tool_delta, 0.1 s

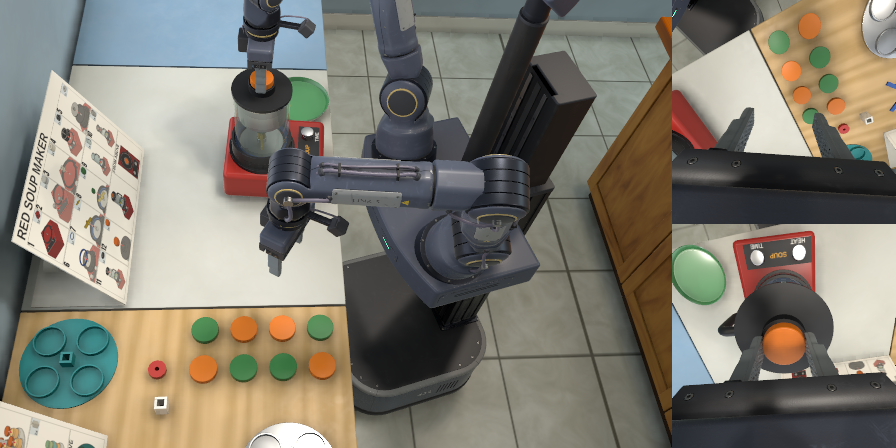R -64 990 997, 0 100 -1, -2 -1 -100, 46. L 3 1024 604, 0 100 0, -45 0 -90, 68. Base. Camera 2168, 7 83 55, 100 -9 0

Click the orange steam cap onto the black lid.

R500500499500500500515 L500500500 B500500500
